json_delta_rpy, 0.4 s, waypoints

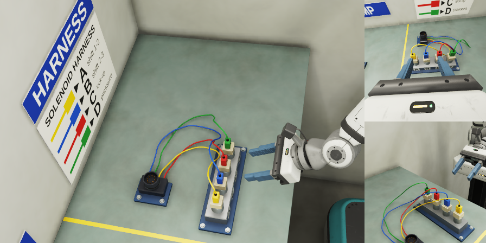R 546 176 196, 85 -7 -53, -8 -100 0, 60. Camera 504 785 1210, 18 -57 -80, -98 -16 -12

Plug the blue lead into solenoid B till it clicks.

{"done": true}
